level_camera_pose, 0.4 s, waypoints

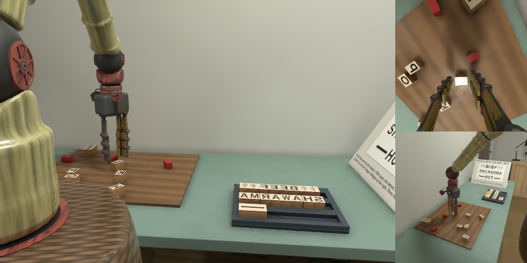R -252 323 1020, 0 100 -1, 61 1 79, 44. Base. Camera 386, 0 25 97, 100 0 0
R437581505500600499561501579044 B500500500

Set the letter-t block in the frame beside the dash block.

R437586505500600499560501580044 B501500500
